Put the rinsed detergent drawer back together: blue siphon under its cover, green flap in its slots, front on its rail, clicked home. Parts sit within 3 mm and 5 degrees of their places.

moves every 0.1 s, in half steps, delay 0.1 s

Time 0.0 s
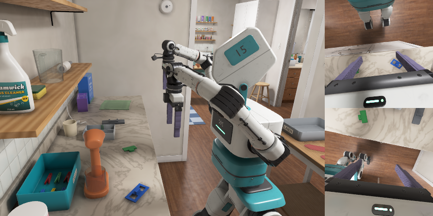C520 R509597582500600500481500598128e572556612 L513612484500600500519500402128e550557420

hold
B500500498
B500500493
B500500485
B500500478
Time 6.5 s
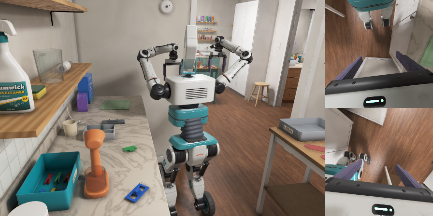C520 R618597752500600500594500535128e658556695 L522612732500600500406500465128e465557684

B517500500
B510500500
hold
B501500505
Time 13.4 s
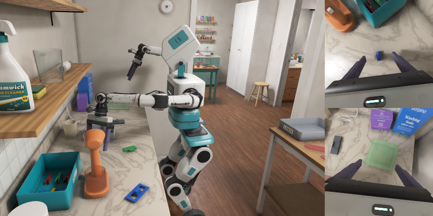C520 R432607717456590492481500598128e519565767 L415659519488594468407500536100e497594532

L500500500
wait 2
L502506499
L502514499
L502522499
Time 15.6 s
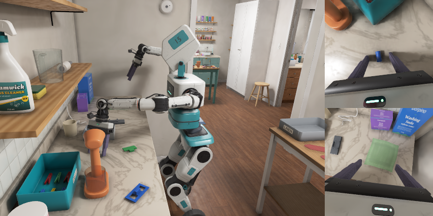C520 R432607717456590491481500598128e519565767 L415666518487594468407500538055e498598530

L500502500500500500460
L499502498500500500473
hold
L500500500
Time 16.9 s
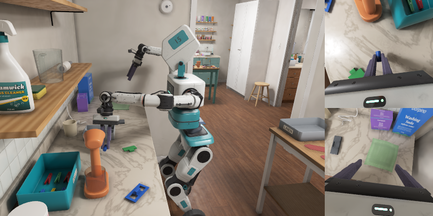C520 R432607717456590491481500598128e519565767 L433656515502596472401498486018e507592524

L593502487502422495500
L591506488499422494500
L589508489497424493500
L579516491494434492500
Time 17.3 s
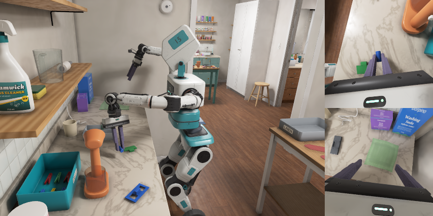C520 R432607717456590492481500598128e519565767 L453656512519596479425500433018e516594519

L565524493494446492500e525508487
L543530494496462495500
L524534496497478497500
L511532500499492498500
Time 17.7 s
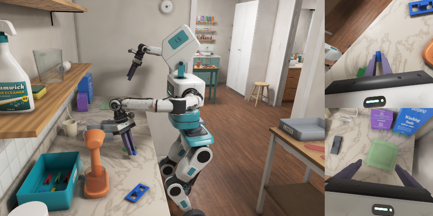C520 R432607717456590491481500598128e519565767 L465662510530594484454500411018e520597516

L502524499
L500514500
L500508500
hold
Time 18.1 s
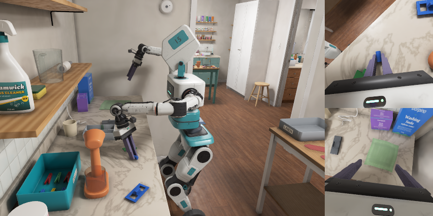C520 R432607717456590492481500598128e519565767 L466666510531594485455500411018e520598516

hold
L499502498500500500524
hold
hold
L500502500
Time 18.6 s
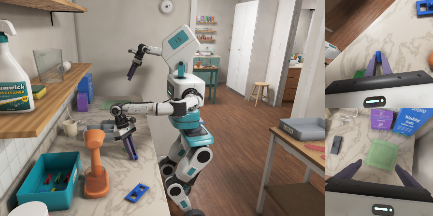C520 R432607717456590491481500598128e519565767 L466666510531594485455500411028e520598516

hold
hold
L499498498
L499488498501500502500
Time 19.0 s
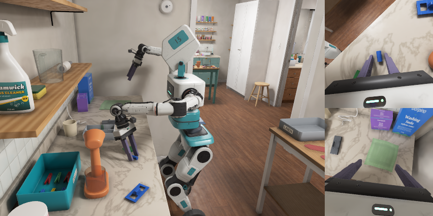C520 R432607717456590492481500598128e519565767 L466666510531594485455500411042e520598516

L500472500504500509500
L503460501508500518500
L505456498516500532540
L505458498524500549540
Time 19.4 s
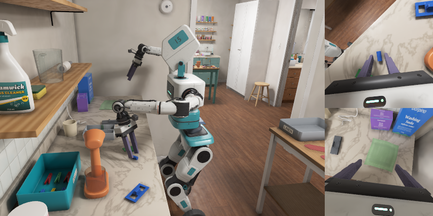C520 R432607717456590491481500598128e519565767 L466660510521597489455500411042e530598513

L507462497529500561540
L507468497534500566540
L507474497534500566539
L506478495532500567500
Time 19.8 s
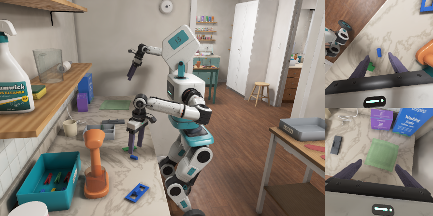C520 R432607717456590491481500598128e519565767 L467652510475596512455500411092e560608509

L509490496529500559500e609564528
L507506497523500547500
L504522498516500532500
L504534498509500516500
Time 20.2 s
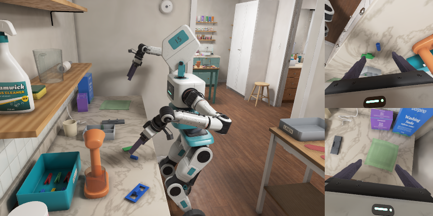C520 R432607717456590491481500598128e519565767 L469651509440575529455499411100e579620515

L502534499505500506500
L500526500
L500514500
L500506500
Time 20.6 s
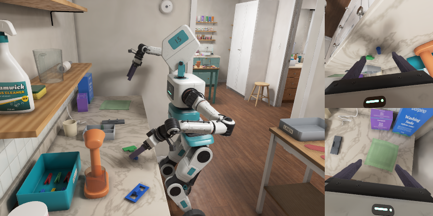C520 R432607717456590492481500598128e519565767 L469657509436570532455500411100e581621516

hold
hold
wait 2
L498506501500498500500
L496514500498496501500
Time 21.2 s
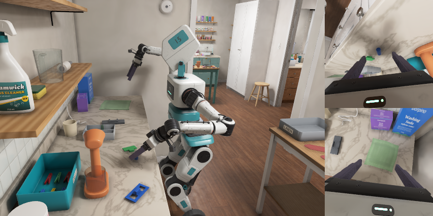C520 R432607717456590492481500598128e519565767 L469658509437570532455500410100e581621516

L496522500497496499500
L494524501499496498500
L494524501
L495524502
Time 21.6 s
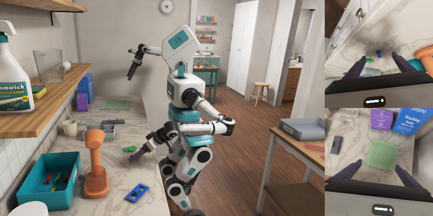C520 R432607717456590492481500598128e519565767 L468662509436571529458500409100e581620516

L495518502
L496510502
L498506501
hold
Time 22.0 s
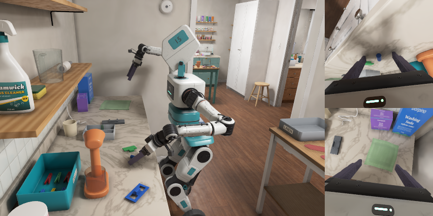C520 R432607717456589492481500598128e519565767 L467665509436571530458500409100e580620516

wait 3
L498502501500502500460
L498500501500504500460
L496500502500504500460
L498500501500502500460
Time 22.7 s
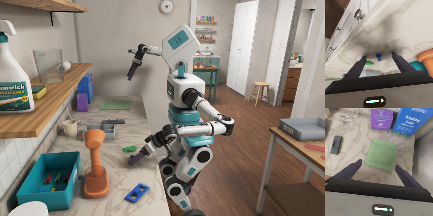C520 R432607717456590492481500598128e519565767 L467665509437571531456500410077e580620515

L500500500500500500460
L500500500500500500460
L500500500500500500462
hold
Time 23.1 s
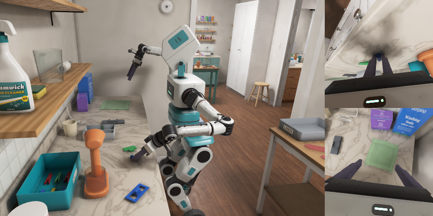C520 R432607717456590492481500598128e519565767 L467665509437571531456500410018e580620515

hold
L500498500
L500490500
L500478500
L499460503498502501500
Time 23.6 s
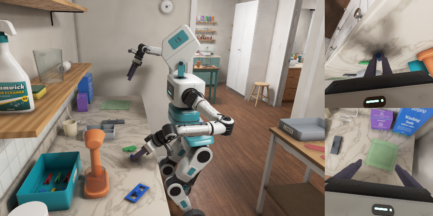C520 R432607717456590492481500598128e519565767 L467663509437571531456500410018e580620515

L494446507495506502500
L487442515485514507500e487502495
L476446526474522511500
L464460538461530515500
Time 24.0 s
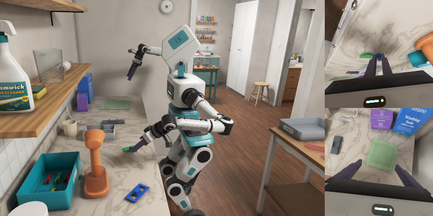C520 R432607717456590492481500598128e519565767 L464651512436571529448488416018e577619514

L457474546451538518500
L452480550447544519500
L451484552445546518500
L451486552444546516500
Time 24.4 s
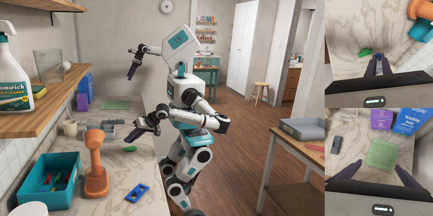C520 R432607717456590492481500598128e519565767 L454646523434572521430451448018e571615512

L451486552443546514500
L451486552443546514500
L451488552444546512500
L451490552443546510500
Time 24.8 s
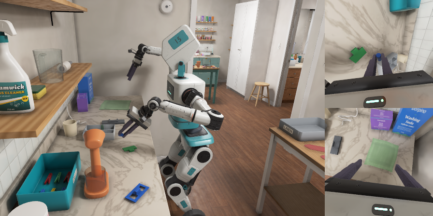C520 R432607717456590492481500598128e519565767 L443643535433573513427432501018e561609509

L452490554443546510500
L452492554442546508500
L451492552442546506500e425460505
L450492551443544504500e423454510
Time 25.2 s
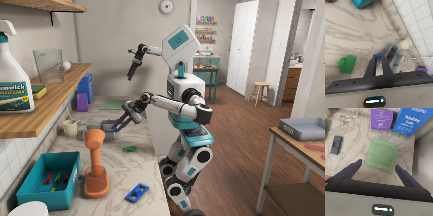C520 R432607717456590492481500598128e519565767 L433641547431573505441441555018e545601509

L451492552443544504500e422454517
L451496552442546502500
L453498552443544499500
L458504547447540499500
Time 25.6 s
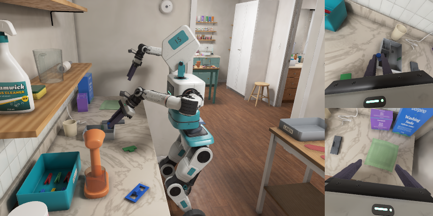C520 R432607717456590492481500598128e519565767 L422640559431572496467473591018e528592514

L463510540455536498500
L474518529468526497500
L483522516479516498500
L492520508
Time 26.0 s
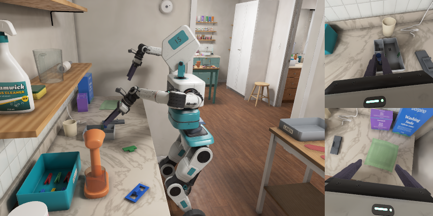C520 R432607717456590492481500598128e519565767 L416644566430571492487499599018e517588520

L499516503498502501500
hold
hold
hold
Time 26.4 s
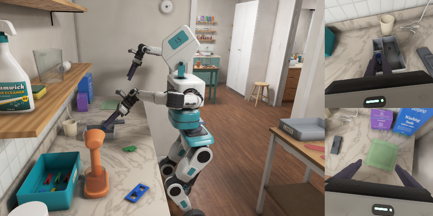C520 R432607717456590492481500598128e519565767 L416646566430571492488500599018e517589520

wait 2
L502510499500498500500
L504522498
L502528499
L499526498
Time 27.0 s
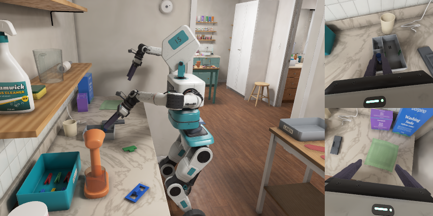C520 R432607717456590492481500598128e519565767 L416650566430571491487500599018e516590519

L500524500
L500520500
L500516500e496498502
L500512500
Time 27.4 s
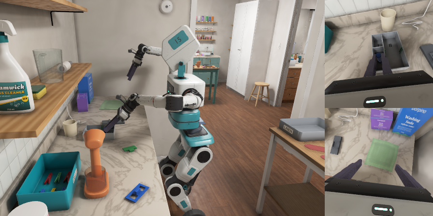C520 R432607717456590492481500598128e519565767 L416654566430571491487500599018e515592519

L500508500
hold
L500500500
hold
L500500500
L500512500
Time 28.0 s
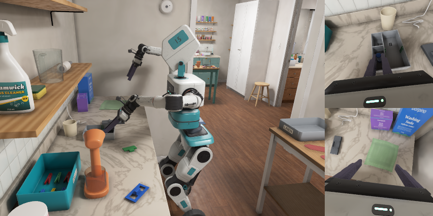C520 R432607717456590492481500598128e519565767 L416655566430571491487500599018e515592519

L500524500
L500530500499500498500
L500530500500500496500
L502528499500500496500
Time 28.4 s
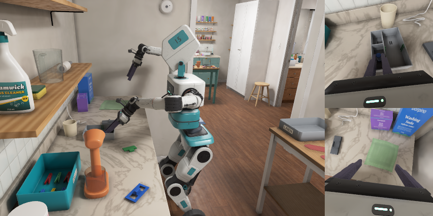C520 R432607717456590492481500598128e519565767 L416660566430571491487500599018e514594520

L504534500501500493500
L504536500
L504534500
L504522498501500493500
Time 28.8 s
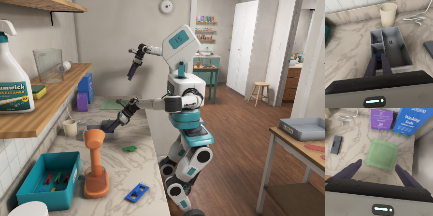C520 R433607717456589491481500598128e519565767 L416660566430571491487500599018e514594520

L502510499500500496500
L502500499499500498500
L502492499500500500500
L500488500
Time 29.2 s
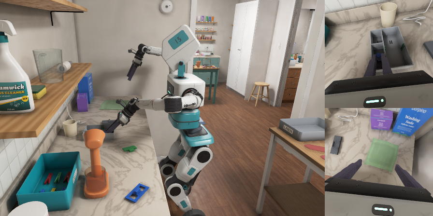C520 R432607717456590492481500598128e519565767 L416660566430571491487500599018e514594519

L498486501
hold
hold
R500500500
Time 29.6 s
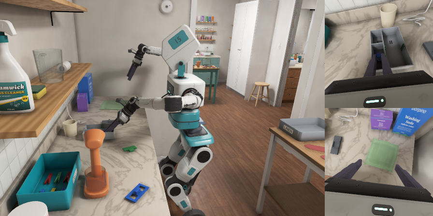C520 R432607717456590492481500598128e519565767 L416658566430571491487500599018e514593520

hold
hold
L502506499
L502512499501500502510
L501510502500500500504
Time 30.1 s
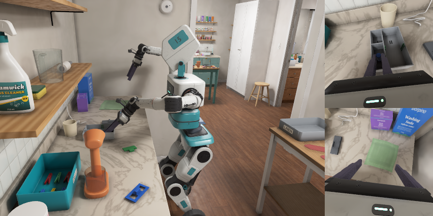C520 R432607717456590492481500598128e519565767 L416660565430571491487500599018e514594519

L501502502
L500492500
L500480500
L503462497500498500500
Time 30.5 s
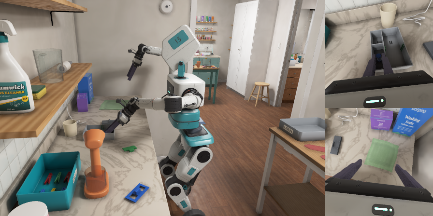C520 R432607717456590492481500598128e519565767 L416658566430571491487500599022e514593519

L507448490
L516448471501494497500
L526452451505490496514e544482487
L539468426506484493500
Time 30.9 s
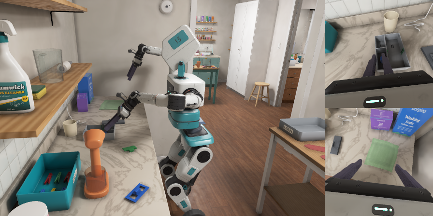C520 R432607717456590491481500598128e519565767 L419647559432572489482499598022e521590517

L549484408506480493500
L555494397506478493500
L557498392505476491500
L558498389503476492500
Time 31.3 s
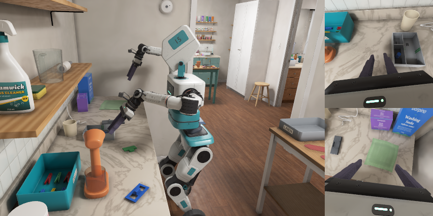C520 R432607717456590491481500598128e519565767 L431644537438576481467496594036e537595511

L559500391503476492500
L559500391504476494500
L559500391504474494500
L559502391501474493500
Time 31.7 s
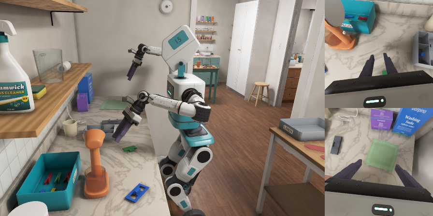C520 R432607717456590491481500598128e519565767 L443644513446580473450495586036e551602509

L559502391501474493500
L559504391502474495500
L559504391500476496500
L559506393500476496500
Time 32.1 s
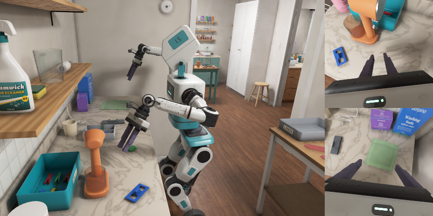C520 R432607717456590491481500598128e519565767 L456645489455582466435496576036e559608509

L559506393500474496500
L559508393500474496500
L558508393498474496500
L557510396498476496500
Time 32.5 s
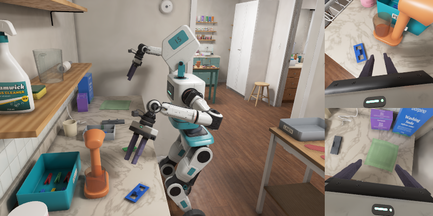C520 R432607717456590491481500598128e519565767 L469647465465584458421498562036e563610510

L553512402497478497500
L542522422497480499500
L530532445497486499500
L517538469497492499500
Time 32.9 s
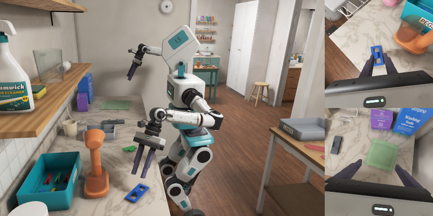C520 R432607717456590491481500598128e519565767 L478651448473584453413499550036e563610510

L508538488
L501528497
L500516500500500500500
L500508500
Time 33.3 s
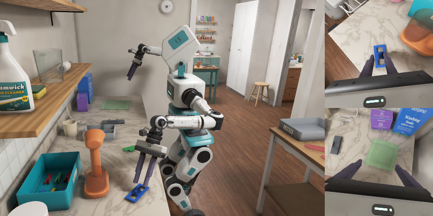C520 R432607717456590492481500598128e519565767 L479658446473584452413500549036e564611510

hold
hold
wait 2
L495504502
L492508501
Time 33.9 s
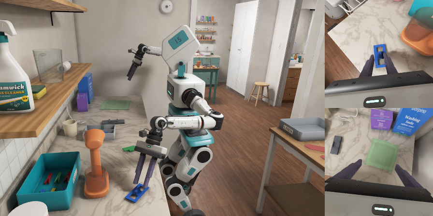C520 R432607717456590492481500598128e519565767 L479658446473584453413500549036e564611510

L490516498
L494520496500502500500
L496516495
L497510497
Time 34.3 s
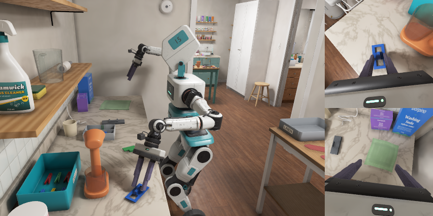C520 R432607717456590492481500598128e519565767 L477662445473584453413500549036e563611510

hold
L500502500
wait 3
L500500500500500500464
hold
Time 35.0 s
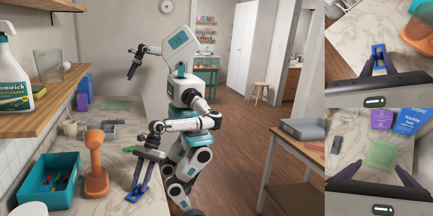C520 R432607717456590492481500598128e519565767 L477663445473584453413500550036e563611510

hold
hold
hold
hold
L500492500
